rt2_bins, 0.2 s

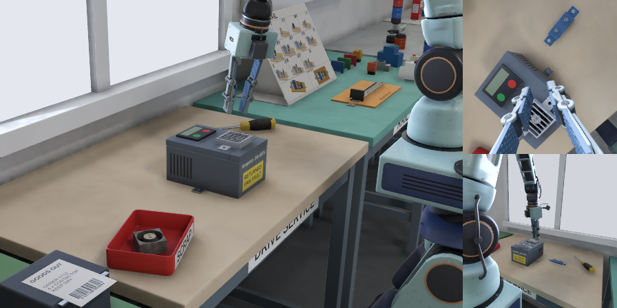R 465 97 170, 20 1 -98, -53 -84 -11, 27. Base. Camera -253 1296 593, 48 -80 -36, -85 -53 3

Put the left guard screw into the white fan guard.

0 144 106 123 136 141 75 205 128 128 128
